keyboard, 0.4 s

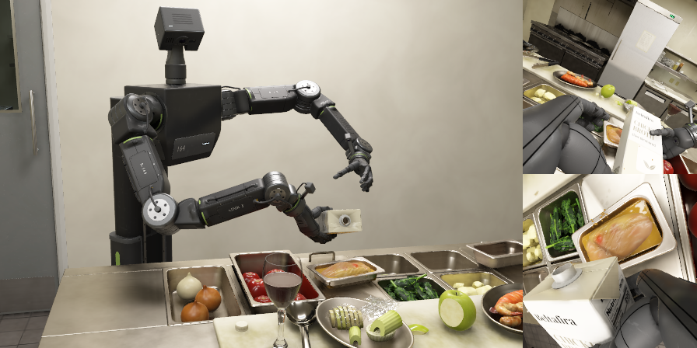R 194 439 1382, 77 13 62, 10 94 -32, 54, tips 12 7 104, 17 73 105, 3 73 106, -11 74 102, -23 66 91. L 270 363 1574, -69 37 -62, -67 0 74, 81, tips 12 11 103, 17 -89 104, 3 -90 105, -11 -90 102, -24 -88 86. Camera 572, 0 22 98, 100 -2 0

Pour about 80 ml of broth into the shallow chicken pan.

R> x14 thumb -2 -20 6 index 1 12 1 middle 0 5 1 ring 0 2 0
